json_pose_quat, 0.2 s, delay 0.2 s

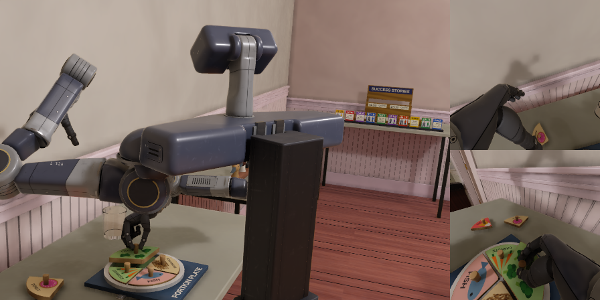R 465 -10 79, -50 33 -80, 57 82 -1, 10, tips 15 32 124, 24 57 125, 6 57 125, -10 43 56, -22 42 51. L 495 230 434, 20 -26 -94, -80 -60 0, 96, tips 15 12 123, 21 -106 124, 4 -106 125, -13 -107 122, -28 -104 102. Base. Camera -729 762 716, 71 -67 -22, -68 -73 5
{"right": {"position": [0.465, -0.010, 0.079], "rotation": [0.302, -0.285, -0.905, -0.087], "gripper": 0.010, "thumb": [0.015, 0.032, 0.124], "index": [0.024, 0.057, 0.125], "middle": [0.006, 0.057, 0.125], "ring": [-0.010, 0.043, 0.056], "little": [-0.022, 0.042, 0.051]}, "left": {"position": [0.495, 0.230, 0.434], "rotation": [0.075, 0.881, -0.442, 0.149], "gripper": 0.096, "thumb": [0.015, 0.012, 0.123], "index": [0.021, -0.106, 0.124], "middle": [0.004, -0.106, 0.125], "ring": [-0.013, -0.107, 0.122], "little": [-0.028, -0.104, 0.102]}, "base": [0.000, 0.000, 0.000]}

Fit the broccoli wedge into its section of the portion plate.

{"right": {"position": [0.466, -0.011, 0.071], "rotation": [0.295, -0.279, -0.911, -0.075], "gripper": 0.000, "thumb": [0.017, 0.046, 0.120], "index": [0.023, 0.051, 0.124], "middle": [0.006, 0.052, 0.123], "little": [-0.021, 0.041, 0.052]}}
